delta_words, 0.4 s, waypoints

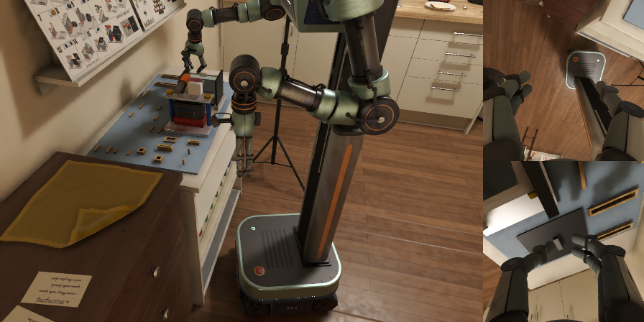R -198 669 1474, -9 98 20, -86 -18 47, 25, tips 0 -22 145, 12 20 146, -12 20 146. L 16 567 710, 0 100 0, -9 0 100, 100, tips 0 60 146, 12 -58 147, -12 -58 147. Base. Camera 789, 2 63 77, 100 -2 0

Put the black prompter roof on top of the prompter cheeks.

R right 29 down 48 away 49 tipnear 11 ccw 18 tipright 7 open 1t500501500i500499500m500499500 L right 0 close 1t500499500i500500500m500500500 B500500500
